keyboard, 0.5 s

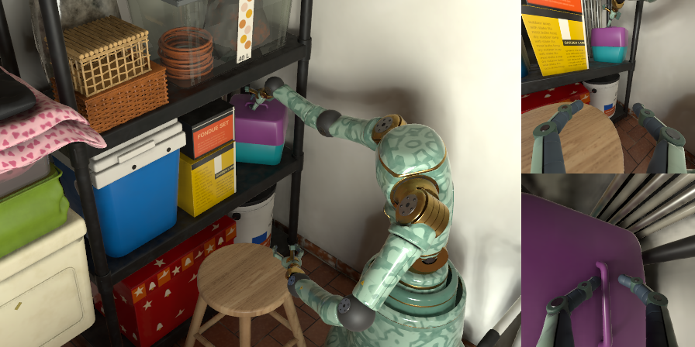R -19 1069 1882, -45 68 57, 12 -59 80, 17, tips 0 -13 95, 0 15 97. L 90 1215 1289, -18 11 98, 98 5 17, 50, tips 0 31 96, 0 -30 97. Camera 1779, 1 59 81, 100 -1 0

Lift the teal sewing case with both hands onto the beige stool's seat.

R> a1 f9 s1 x3 thumb 0 0 1 index 0 -5 0 L> s1 x1
